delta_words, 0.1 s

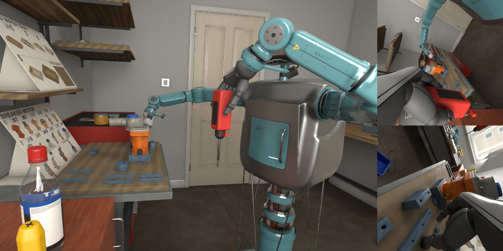R -251 308 1222, -41 91 -8, 18 0 -98, 20, tips 15 22 124, 16 71 126, 6 43 73. L 95 68 611, -40 91 -10, 31 3 -95, 36, tips 16 -21 124, 21 -72 125, 5 -72 126. Base. Camera 392, 1 19 98, 100 -3 0

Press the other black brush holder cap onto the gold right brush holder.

R left 30 down 12 away 1 tipaway 0 open 6t500495500i499504500m500500501 L up 1 close 15t502473492i499519495m500507498
